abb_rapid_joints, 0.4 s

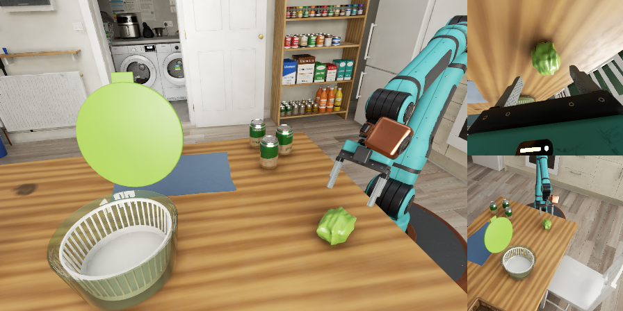R joints -31 -31 138 1 41 -3, 391 201 106, 45 29 -85, -54 84 0, 93. Camera 760 659 518, -14 -86 -50, -98 18 -3
MoveAbsJ [-30.8,-31.3,138.2,1.3,41.0,-2.6], vmax, fine, tool0;
g_MoveTo 93.1;

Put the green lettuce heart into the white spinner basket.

MoveAbsJ [-31.6,-24.2,141.4,0.4,30.7,-0.8], vmax, fine, tool0;
g_MoveTo 86.0;
